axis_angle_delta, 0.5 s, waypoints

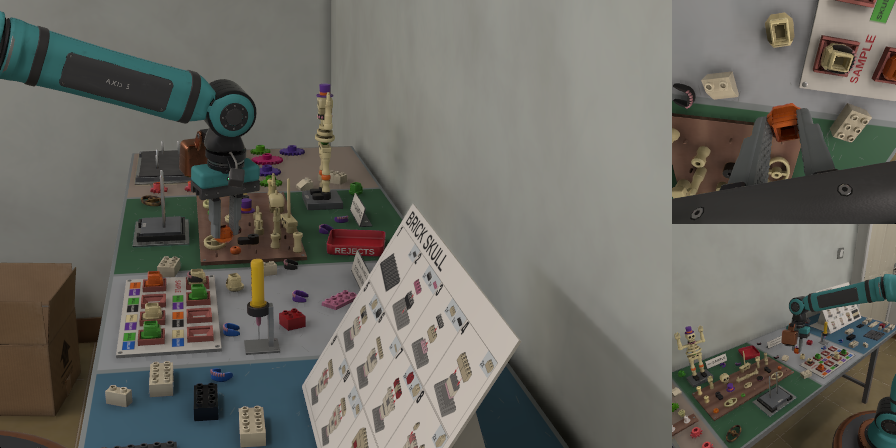R 512 195 93, -5 11 -99, -89 -46 0, 24. Base. Camera 591 -1406 641, 7 94 -32, 100 -7 0

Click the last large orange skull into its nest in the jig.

position: -2.7 -14.6 -0.1; rotation: -0.03 0.01 -1.00 17.4; gripper: 0.0
base: 0.0 0.0 0.0
